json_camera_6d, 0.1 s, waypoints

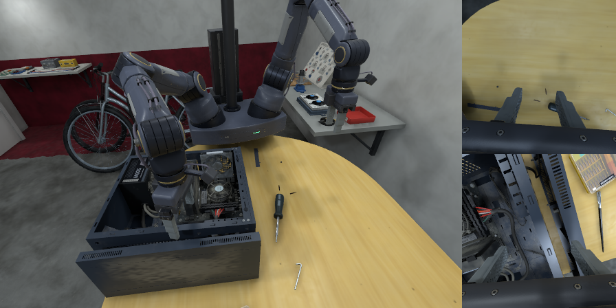R -118 150 531, 5 82 56, -18 56 -81, 95. L 346 -98 736, 5 82 58, 7 57 -82, 50. Base. Camera 633, -5 -81 -58
{"right": {"position": [-0.118, 0.150, 0.531], "rotation": [0.983, 0.062, -0.171, -0.176, 0.563, -0.808], "gripper": 0.095}, "left": {"position": [0.346, -0.098, 0.736], "rotation": [0.996, -0.079, 0.030, 0.070, 0.572, -0.817], "gripper": 0.050}, "base": [0.000, 0.000, 0.000]}

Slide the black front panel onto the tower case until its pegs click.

{"right": {"position": [-0.137, 0.169, 0.496], "rotation": [0.996, -0.076, 0.044, 0.082, 0.618, -0.782], "gripper": 0.095}, "left": {"position": [0.346, -0.097, 0.736], "rotation": [0.997, -0.077, 0.032, 0.070, 0.573, -0.817], "gripper": 0.050}, "base": [0.000, 0.000, 0.000]}
